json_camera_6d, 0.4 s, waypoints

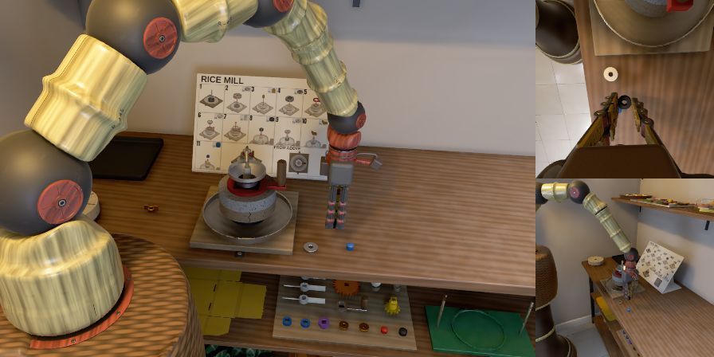R 167 96 1257, -2 84 53, 11 -53 84, 26. Base. Camera 840, 1 -84 -54
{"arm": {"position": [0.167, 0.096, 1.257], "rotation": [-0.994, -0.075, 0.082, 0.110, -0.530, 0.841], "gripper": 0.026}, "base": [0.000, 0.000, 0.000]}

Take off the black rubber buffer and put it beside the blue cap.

{"arm": {"position": [0.167, 0.140, 1.285], "rotation": [-0.994, -0.072, 0.085, 0.110, -0.534, 0.838], "gripper": 0.000}, "base": [0.000, 0.000, 0.000]}
